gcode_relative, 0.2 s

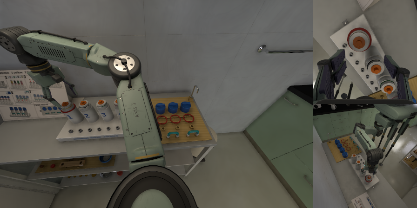R 656 400 210, 1 0 -100, 86 -52 0, 80. Base. Head -5 45. Camera 237 -7 547, 71 -6 -71, -9 -100 0

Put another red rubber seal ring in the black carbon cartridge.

G91 G1 X-2.8 Y-43.9 Z4.4 A0.1 B0.3 C-0.9 S78.3
